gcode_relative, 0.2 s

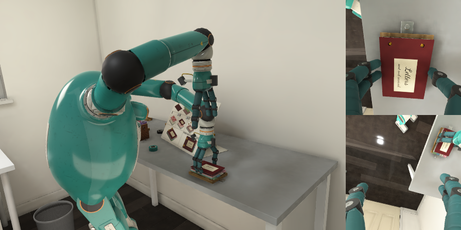R 310 -384 325, 1 0 -100, 68 73 1, 126, tips 0 -75 146, 12 74 147, -12 74 147. L 408 -151 41, -4 -1 -100, 89 45 -4, 83, tips 0 53 145, 12 -48 146, -12 -47 147. Base. Camera 9 -1142 539, 25 94 -24, 96 -27 -6

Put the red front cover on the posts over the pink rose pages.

T2 G91 G1 X0.0 Y0.0 Z-1.3 A0.0 B0.0 C0.0 S68.0
